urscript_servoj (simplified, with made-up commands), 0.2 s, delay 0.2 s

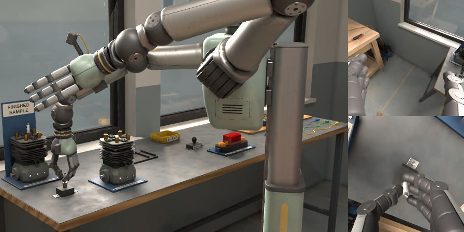R joints 91 -1 -127 49 -61 24 -33, 659 -74 71, 0 0 -100, -100 3 0, 7, tips 0 -13 145, 23 4 146, 0 12 147, -23 7 146. L joints 42 139 -42 142 -12 -1 -146, 470 420 469, 86 -7 -50, -8 -100 0, 126, tips 0 76 145, 23 -74 147, 0 -74 147, -23 -74 147. Torso joints 770. Base. Camera -1 1462 661, 16 -96 -22, -99 -17 1
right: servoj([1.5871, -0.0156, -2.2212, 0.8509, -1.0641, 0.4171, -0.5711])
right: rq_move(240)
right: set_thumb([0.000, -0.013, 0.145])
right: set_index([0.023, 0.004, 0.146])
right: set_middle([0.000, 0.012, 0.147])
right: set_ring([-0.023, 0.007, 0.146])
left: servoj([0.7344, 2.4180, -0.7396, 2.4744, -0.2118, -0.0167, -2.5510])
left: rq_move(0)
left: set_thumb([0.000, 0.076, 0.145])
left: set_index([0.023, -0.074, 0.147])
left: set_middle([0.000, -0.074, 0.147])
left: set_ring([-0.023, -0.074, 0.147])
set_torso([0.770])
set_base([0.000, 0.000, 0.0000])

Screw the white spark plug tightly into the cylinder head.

right: servoj([1.7238, 0.1675, -2.1115, 1.2125, -1.0569, 0.2257, -0.5731])
right: rq_move(255)
right: set_thumb([0.000, -0.011, 0.144])
right: set_middle([0.000, 0.007, 0.146])
right: set_ring([-0.023, 0.008, 0.146])
left: servoj([0.7359, 2.4224, -0.7339, 2.4749, -0.2139, -0.0125, -2.5454])
set_torso([0.768])
set_base([0.000, 0.000, 0.0004])
